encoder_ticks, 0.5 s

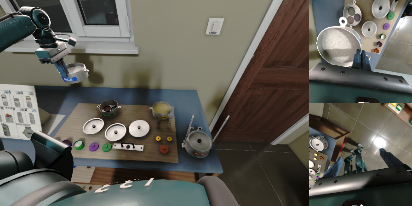R joints 140 92 -110 127 -71 114 -112, 281 -380 380, 0 1 -100, -48 -88 0, 110. L joints 118 80 -108 72 91 -101 -79, 406 596 331, -1 1 -100, -94 -34 0, 3. Torso joints 480. Base. Head 23 43. Camera 106 33 614, 67 29 -68, 39 -92 0
3643,3094,796,3496,1235,3350,779,110,3388,2955,819,2865,3084,902,1155,3,480,0,0,2048,2309,2537

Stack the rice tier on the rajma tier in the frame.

3643,3096,796,3496,1234,3350,777,110,3421,2941,788,3120,3149,920,1426,0,481,0,0,2048,2307,2536
